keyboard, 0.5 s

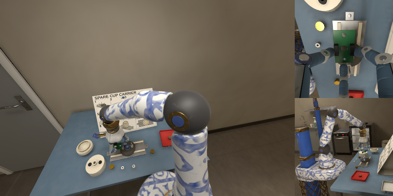R -164 570 311, -1 100 0, 32 0 95, 37, tips 0 -28 147, 26 15 147, -19 11 145. Base. Camera 679, 0 60 80, 100 0 0

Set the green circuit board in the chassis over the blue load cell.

> d54 f7 w26 q1 x15
